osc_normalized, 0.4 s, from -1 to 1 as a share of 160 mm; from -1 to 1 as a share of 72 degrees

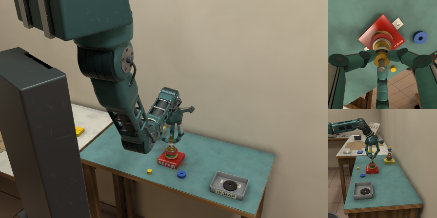R 496 221 120, -1 0 -100, -78 -62 1, 22, tips 0 -20 152, 16 9 152, -17 10 152. Base. Camera -330 -638 949, 59 64 -50, 73 -68 -2

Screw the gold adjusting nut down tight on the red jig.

[-0.002, 0.005, 0.007, -0.003, 0.000, -0.004, 0.91, 0.000, -0.037, 0.021, 0.042, 0.018, 0.029, -0.045, 0.020, 0.027, 0.000, 0.000, 0.000]
